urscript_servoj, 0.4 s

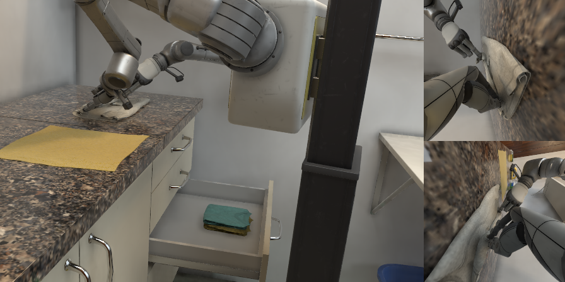R joints 23 71 -26 122 87 -38 -76, 626 -285 460, 74 14 -65, -16 99 2, 0, tips 18 44 133, 25 57 135, 7 49 68, -11 46 60. L joints 108 24 -112 108 -162 50 -124, 631 -86 438, 78 11 -62, -15 99 -1, 0, tips 17 -42 135, 18 -56 136, 7 -49 68, -11 -47 60. Torso joints 668. Base. Camera -152 1000 742, 31 -91 -28, -93 -35 8
servoj([0.4041, 1.2312, -0.4457, 2.1278, 1.5194, -0.6679, -1.3311]) # right
rq_move(255) # right
set_thumb([0.018, 0.044, 0.133]) # right
set_index([0.025, 0.057, 0.135]) # right
set_middle([0.007, 0.049, 0.068]) # right
set_ring([-0.011, 0.046, 0.060]) # right
servoj([1.8931, 0.4223, -1.9521, 1.8782, -2.8355, 0.8659, -2.1687]) # left
rq_move(255) # left
set_thumb([0.017, -0.042, 0.135]) # left
set_index([0.018, -0.056, 0.136]) # left
set_middle([0.007, -0.049, 0.068]) # left
set_ring([-0.011, -0.047, 0.060]) # left
set_torso([0.668])
set_base([0.000, 0.000, 0.0000])

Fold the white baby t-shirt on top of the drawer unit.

servoj([0.3383, 1.2192, -0.4367, 2.1427, 1.4712, -0.5957, -1.3793]) # right
set_thumb([0.019, 0.062, 0.126]) # right
set_index([0.021, 0.038, 0.126]) # right
set_middle([0.007, 0.048, 0.068]) # right
rq_move(254) # left
set_thumb([0.020, -0.063, 0.128]) # left
set_index([0.022, -0.036, 0.128]) # left
set_middle([0.007, -0.048, 0.068]) # left
set_ring([-0.011, -0.046, 0.060]) # left
set_base([0.000, 0.000, 0.0004])
